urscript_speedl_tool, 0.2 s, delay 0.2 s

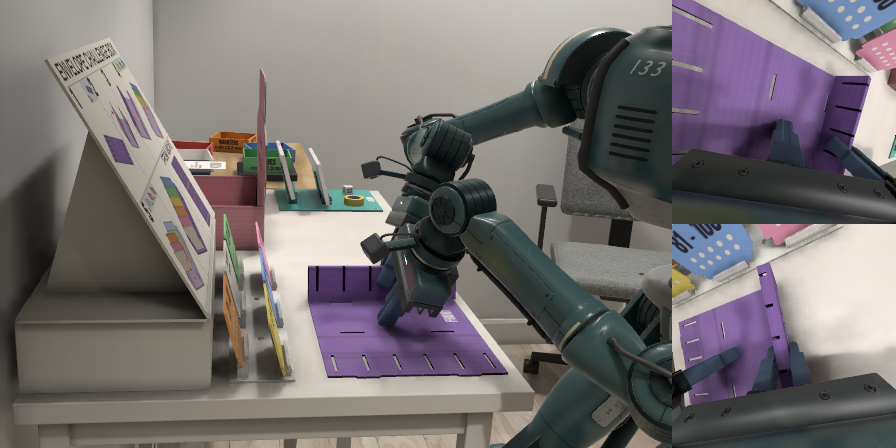R 87 378 1084, -39 88 -26, -12 23 97, 17. L 86 397 983, -34 84 42, -11 -48 87, 0. Base. Camera 414, 1 27 96, 100 -4 0

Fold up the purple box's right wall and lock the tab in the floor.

speedl(in_tool([0.003, -0.009, 0.001, -0.52, -0.01, -0.25]), a=5) # right
rq_move(231) # right
speedl(in_tool([0.000, 0.000, 0.000, 0.00, 0.00, 0.00]), a=5) # left
rq_move(255) # left
set_base([0.000, 0.000, 0.00])
